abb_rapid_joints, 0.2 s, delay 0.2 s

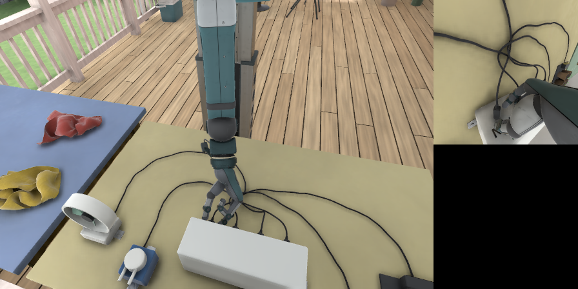R joints -18 87 79 -27 -103, 655 150 66, 78 -37 -51, 1 82 -57, 14, tips 14 29 124, 17 72 126, 6 43 67. Torso joints 898. Camera 936 268 646, -66 -22 -72, -27 96 -5
MoveAbsJ [-17.5,87.0,78.9,-27.3,-103.4], vmax, fine, tool0;
g_MoveTo 13.9;
Set_thumb [13.5,28.8,124.2];
Set_index [16.5,71.9,125.6];
Set_middle [6.4,43.4,66.8];
Set_torso [898.1];

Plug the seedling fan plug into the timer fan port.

MoveAbsJ [-19.5,78.1,93.9,-33.4,-103.4], vmax, fine, tool0;
g_MoveTo 13.5;
Set_thumb [14.5,26.7,124.2];
Set_index [15.1,67.7,125.6];
Set_middle [6.4,43.4,73.7];
